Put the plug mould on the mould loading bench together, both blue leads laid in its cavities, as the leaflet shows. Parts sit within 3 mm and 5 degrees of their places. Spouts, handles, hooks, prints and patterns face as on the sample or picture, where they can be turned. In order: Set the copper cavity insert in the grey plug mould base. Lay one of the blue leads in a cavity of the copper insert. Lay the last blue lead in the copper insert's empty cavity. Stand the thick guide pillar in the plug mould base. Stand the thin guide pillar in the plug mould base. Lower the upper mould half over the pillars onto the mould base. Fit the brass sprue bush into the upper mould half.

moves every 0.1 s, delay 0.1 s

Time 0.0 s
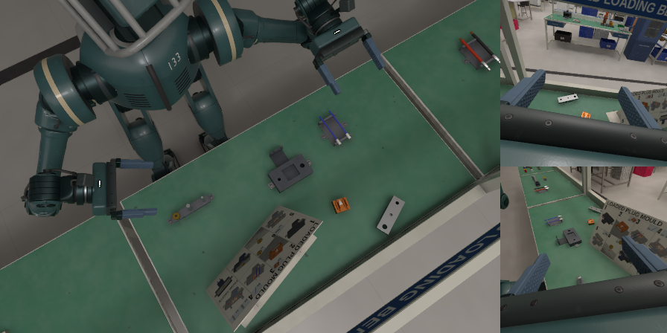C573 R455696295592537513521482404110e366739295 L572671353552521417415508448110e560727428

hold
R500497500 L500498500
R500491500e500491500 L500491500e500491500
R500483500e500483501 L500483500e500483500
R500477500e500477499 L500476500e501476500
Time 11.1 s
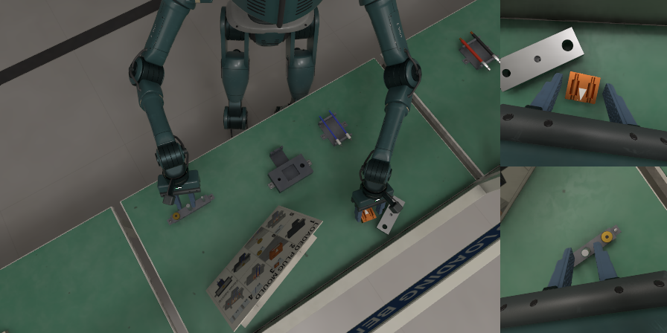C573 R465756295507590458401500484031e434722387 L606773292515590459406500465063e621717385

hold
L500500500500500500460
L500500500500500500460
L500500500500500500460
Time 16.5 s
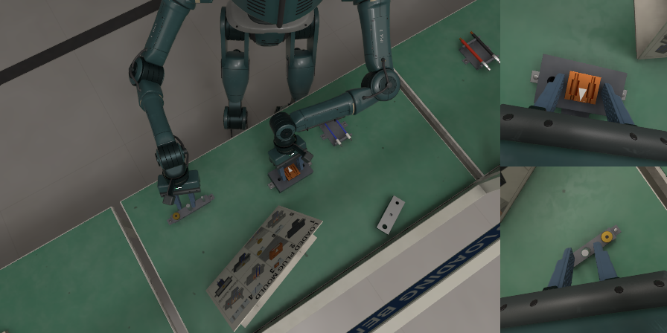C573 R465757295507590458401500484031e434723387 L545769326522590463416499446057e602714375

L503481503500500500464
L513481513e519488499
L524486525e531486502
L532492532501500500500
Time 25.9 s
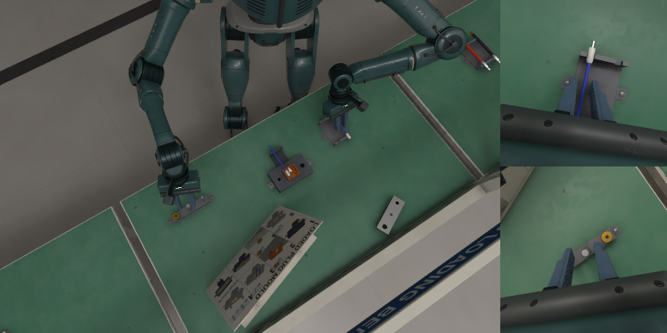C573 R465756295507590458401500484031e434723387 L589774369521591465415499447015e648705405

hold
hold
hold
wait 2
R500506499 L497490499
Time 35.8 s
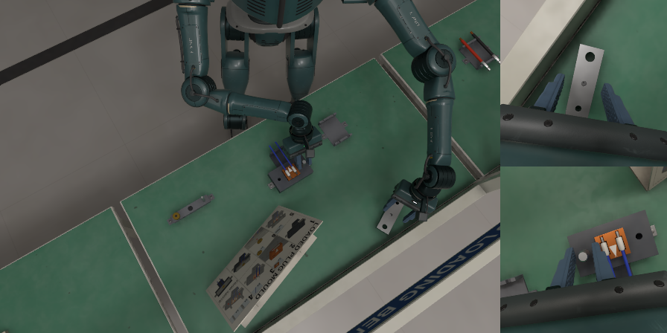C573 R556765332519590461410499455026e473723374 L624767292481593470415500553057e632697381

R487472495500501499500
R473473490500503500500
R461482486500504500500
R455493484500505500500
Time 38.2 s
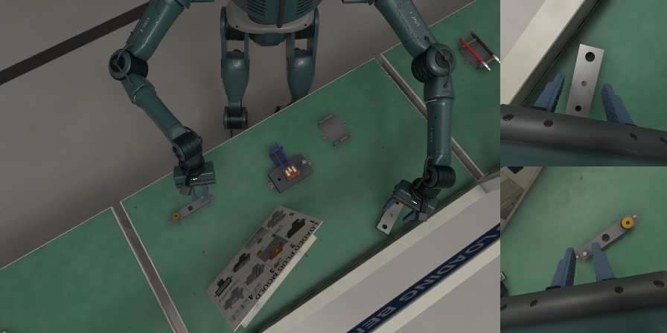C573 R475757302507590458401500484026e425710384 L624767292481593470415500553057e632697381

R501517500
R500517500
R501516500500499500500
R501513500
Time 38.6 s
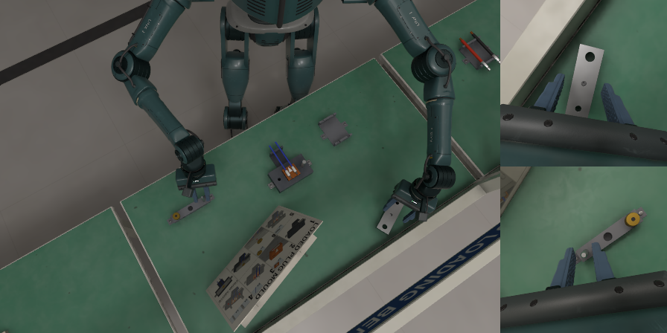C573 R475764302507590458401500484026e426713385 L624767292481593470415500553057e632697381

hold
R500502501
hold
R499500500500500500474
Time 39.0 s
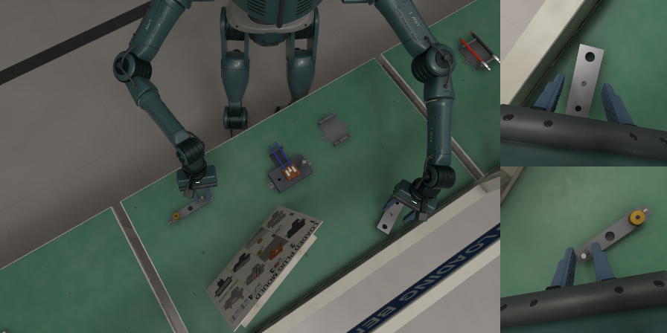C573 R476766302507590458401500483026e426714385 L624767292481593470415500553057e632697381

hold
R500500500
hold
hold
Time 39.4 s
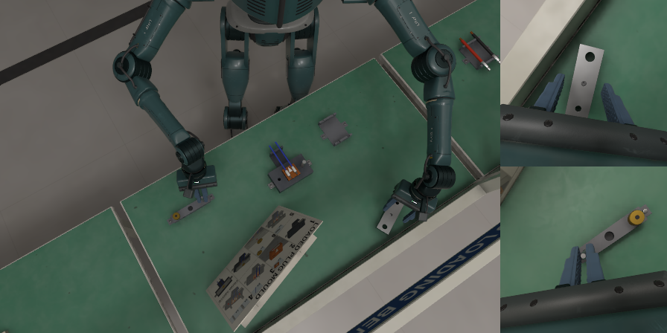C573 R476766302507590458401500483009e426714385 L624767292481593470415500553057e632697381

hold
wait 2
R501490500 L499508500
R504480501 L498516500501501501500
R518477504500499500500 L498518500
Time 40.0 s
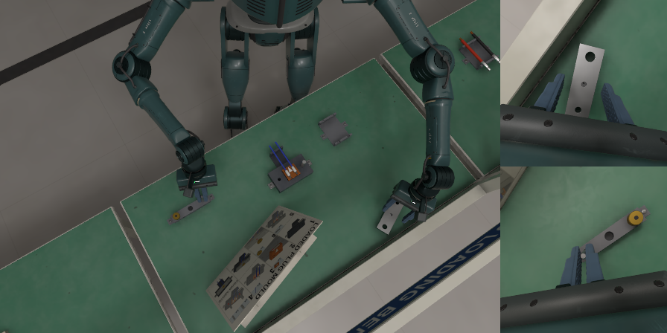C573 R476763302507590458401500483009e426713385 L623769292481594470416500554057e631697381

R533481509500497500500 L499515500500500500460
R543488511500496500500 L500509500500500500460
R546495512500496500500 L500503500500500500460
R548498513500496500500 L500500500500500500460
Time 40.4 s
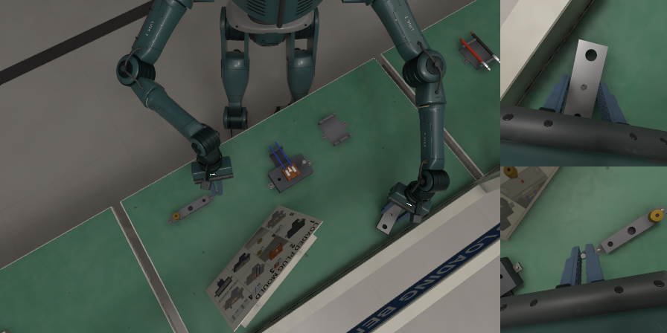C573 R490757306509590458402500479009e429713382 L623774292480594471416499554041e627700379

R549498513500495500500 L500500500500500499490
R549498513500495500500 L500500500500500499490
R549499514500495500500 L500500500500500500490
R549499514500496500500
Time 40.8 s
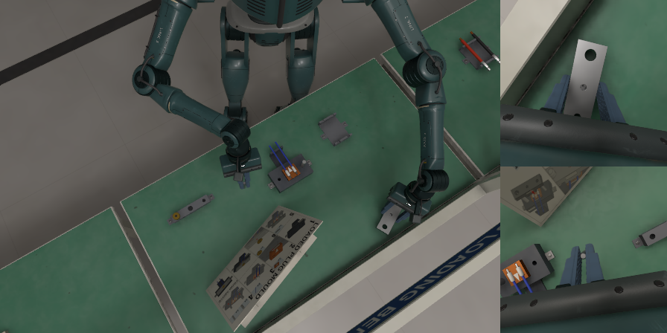C573 R511756312512590459404500472009e440716377 L623774292480594471416499554041e627700379

R548499513500496499500
R545501512500496499500
R540503511500496500500
R528507508500497500500
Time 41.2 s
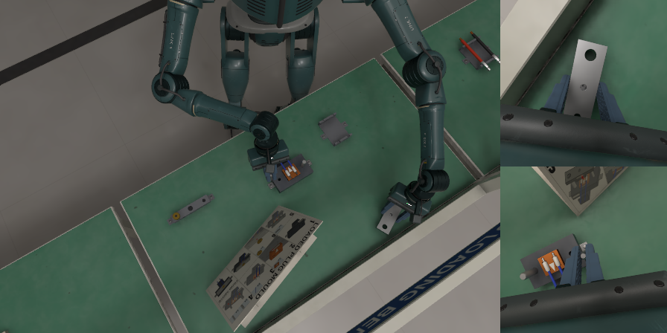C573 R531756319515590460406500466009e453718373 L623774292480594471416498554041e627700379

R515510504
R505508502
hold
R500500500
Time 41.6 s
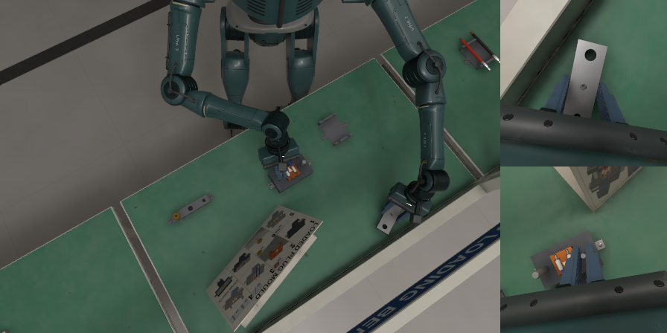C573 R537759320516590460406500465009e460719372 L623774292480594471416498554041e627700379

hold
R500500500
R500502500500499500500
R500504500
R500506500
R500506500
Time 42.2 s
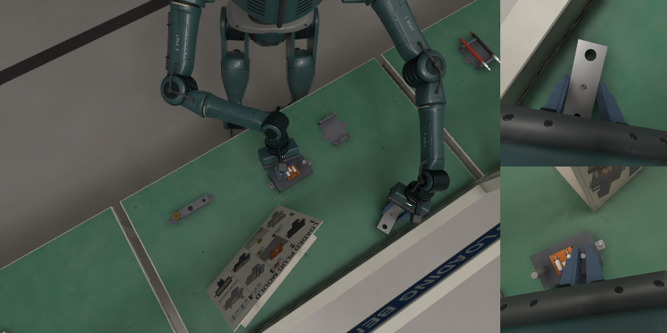C573 R537760320516590460407500464009e459719373 L623774292480594471416498554041e627700379

R501506500
R500506500
R500507500
R500509500
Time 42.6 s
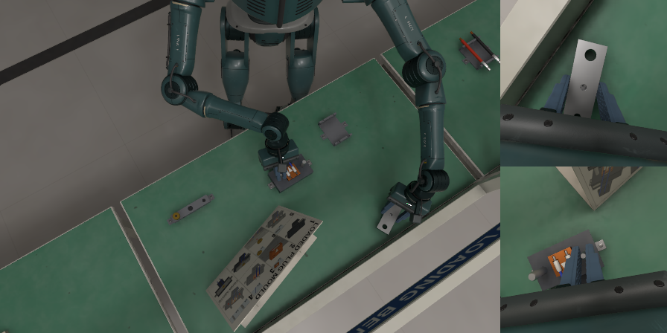C573 R537762320516590460407500464009e460720373 L623774292480594471416499554041e627700379

R500510500
R500510500
R500510500
R500510500
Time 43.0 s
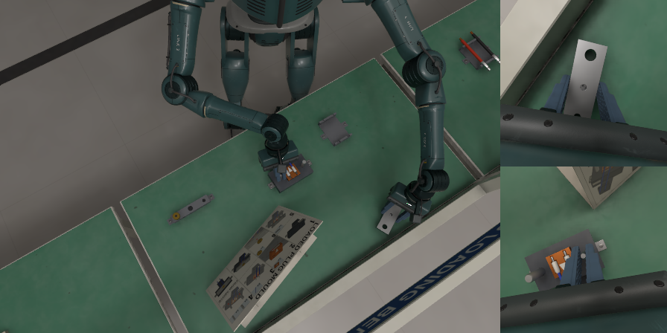C573 R537764320516590460407500464009e460721373 L623774292480594471416499554041e627700379

R500510500
R500510500
R500510500
R500512500
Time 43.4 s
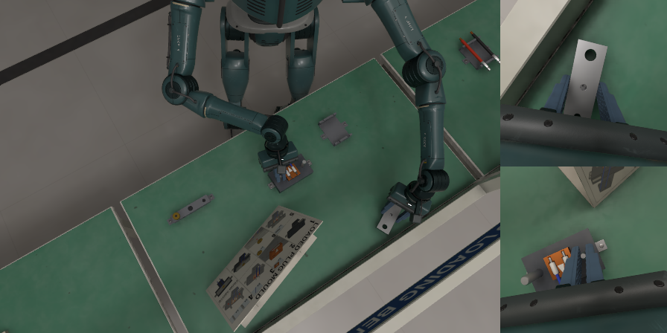C573 R537766320516590460407500464009e460721374 L623774292480594471416499554041e627700379

R500515500
R500517500
hold
hold
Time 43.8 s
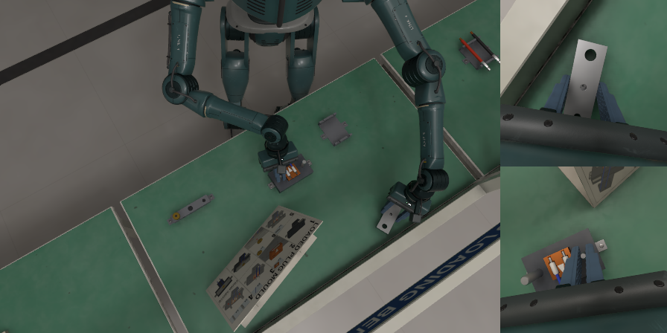C573 R537766320516590459407500464009e460721374 L623774292480594471416499554041e627700379

R499509500
R500502500501500500512
R500500500
R500499500 L501500499
hold
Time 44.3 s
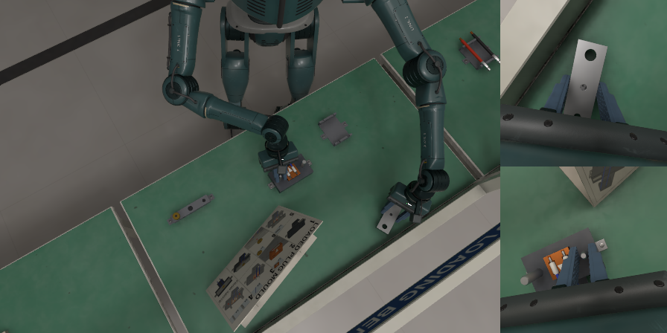C573 R537766320516590460407500464020e460722374 L623774292480594471416498554041e627700379

R500498500 L500498500
R500488500 L498490500500497499500
R498478499 L495481501500494500500
R485473495500501500500 L489476503499489500500
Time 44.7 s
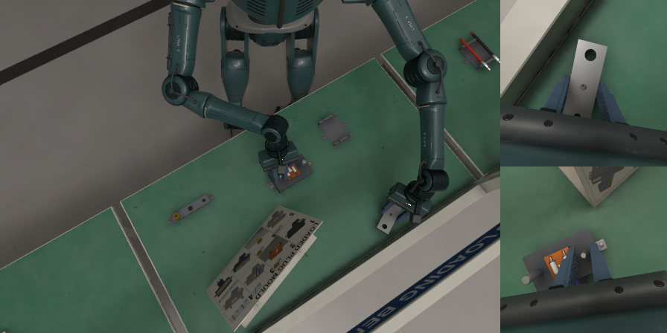C573 R537764320516590460407500464021e460721373 L623773292481594471415499553041e628700380

R471476490500503500519 L485477506499485500500
R459487485500504500500 L482483507499483501500
R453498483500504500500 L482486507500481501500
R451504483499505500500 L482491508500481500500
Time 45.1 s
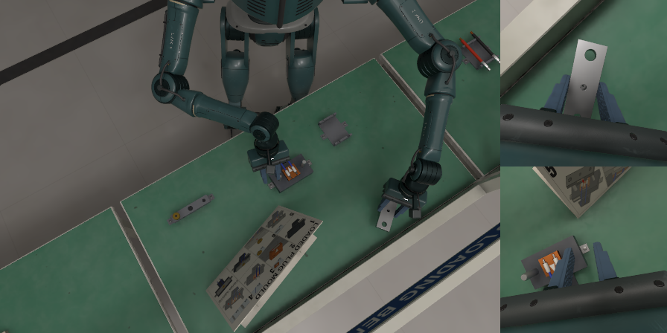C573 R526755316514590460406500467035e452717372 L617765294487594467406499535041e636695384

R449505483499505500500 L482491507500481500500
R450505483500505500500 L483493508500481500500
R450505482500505500500 L482493508500481501500
R451505483499505500500 L481494508500481501500
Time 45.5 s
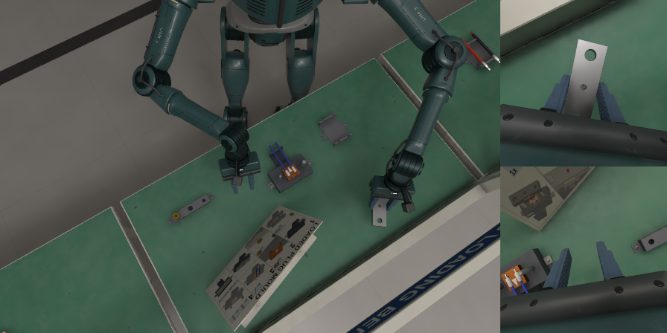C573 R505757308511590458403500474040e439715377 L609762297497594465400500507041e637692384

R450505483499505500500 L482494508500481500500
R450504483500504500500 L482495508500482500500
R449504482500505500500 L482495508500482500500
R450504482499505500500 L482495509500481500500
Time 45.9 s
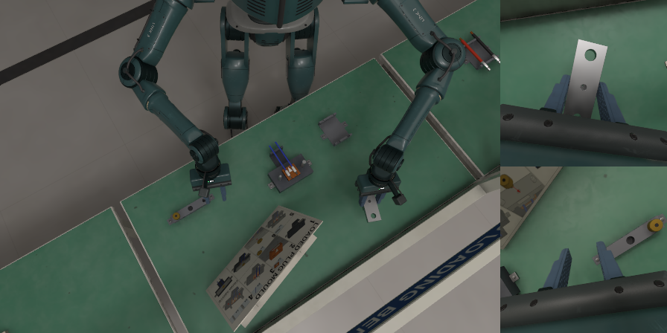C573 R484759300509590457402500481040e430712381 L602761301506594466402499480041e635692382

R451505483499505500500 L481495509500481500500
R453506484500504500500 L482495509500481500500e488498491
R457508485500504500500 L481495509500482500500e487499491
R470511490 L482495509500482500500e486501491
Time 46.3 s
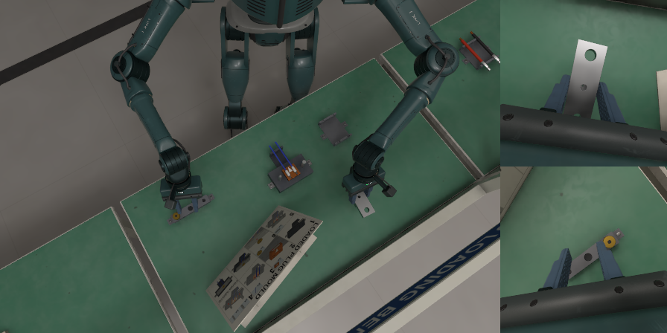C573 R463761292506590457401500487040e426710383 L594759304516594470412500453041e630692379

R484512495499502500500 L481495509500481500500e485501491
R494508498 L482494509500481500500e485500491
L482494509500482500500e485501492
L482494509499482500500e484501492
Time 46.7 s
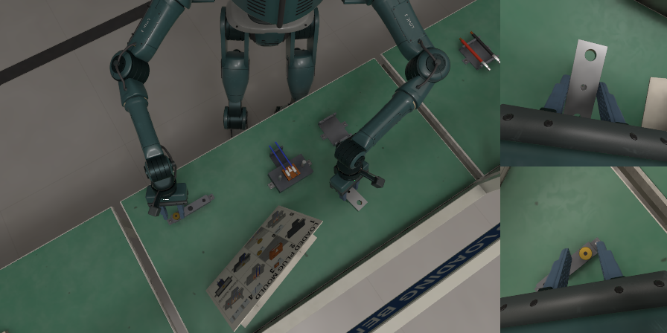C573 R455766288505590456400501491040e426710383 L586758308524594476428500431041e624693375

L481495510500482500500e482503492
L481495510500482500500e483502493
L481495509500481501500e482502493
L481495509500481500500e481501493
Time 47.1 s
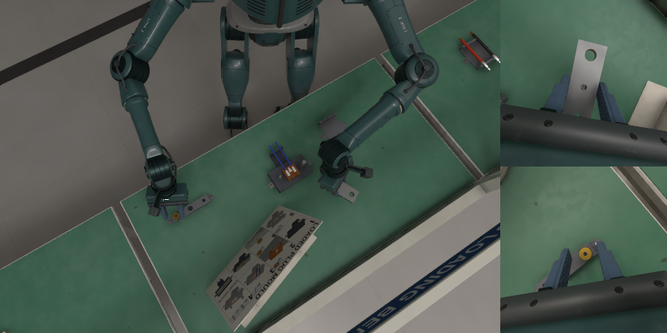C573 R455766288504590456400500491040e426710383 L578757312529594483449500414041e617694371

L481495510500482500500
L480495510500482500500
L480495510500482500500
L480495510500482500500
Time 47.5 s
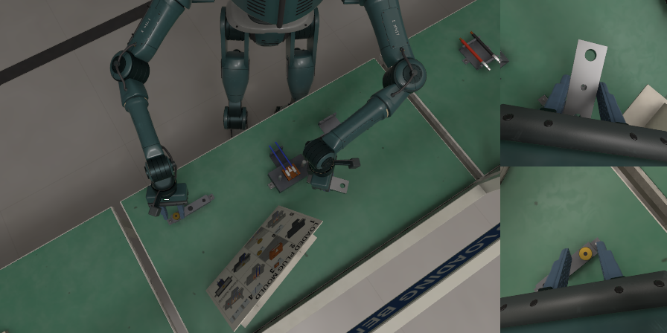C573 R455766288504590456400500491040e426710383 L570755315532594492475500403041e609695369

L480495510499482500500
L481495509499481500500
L481495510500482500500
L480495510500482500500
